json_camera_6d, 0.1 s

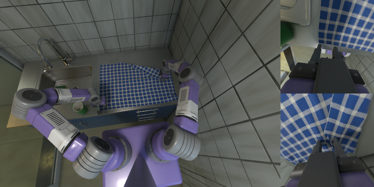R 203 -132 1101, 0 41 91, 9 -91 41, 42. L -289 98 950, 0 40 91, 99 -13 5, 40. Camera 973, 0 -41 -91
{"right": {"position": [0.203, -0.132, 1.101], "rotation": [-0.996, -0.081, 0.034, 0.088, -0.909, 0.407], "gripper": 0.042}, "left": {"position": [-0.289, 0.098, 0.950], "rotation": [-0.138, -0.906, 0.401, 0.990, -0.127, 0.053], "gripper": 0.040}}

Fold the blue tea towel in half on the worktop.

{"right": {"position": [0.206, -0.135, 1.068], "rotation": [-0.992, -0.113, 0.048, 0.123, -0.906, 0.405], "gripper": 0.042}, "left": {"position": [-0.290, 0.098, 0.950], "rotation": [-0.147, -0.904, 0.402, 0.989, -0.135, 0.058], "gripper": 0.040}}
